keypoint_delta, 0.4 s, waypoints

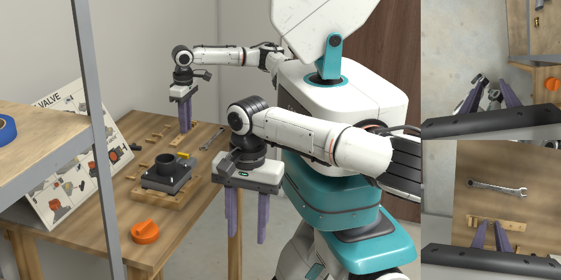R -102 776 1589, 0 100 0, -39 0 -92, 22. L 59 635 816, 0 100 0, -93 0 37, 50. Base. Camera 804, -1 46 89, 100 2 0

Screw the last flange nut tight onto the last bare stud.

R500500500492500481509500521 B500500500
